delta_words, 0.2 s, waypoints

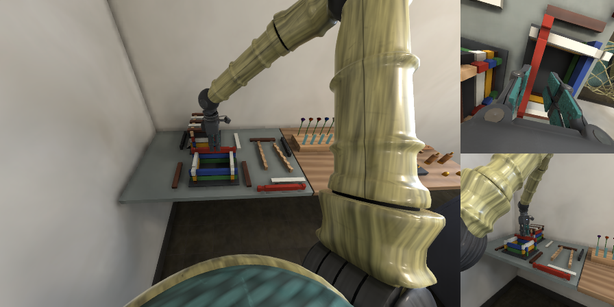R -76 473 604, 4 100 0, 4 0 -100, 35. Base. Head -26 41. Camera 621, 0 66 75, 100 0 0

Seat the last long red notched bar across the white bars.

R right 44 up 7 near 23 tipleft 1 B500500500
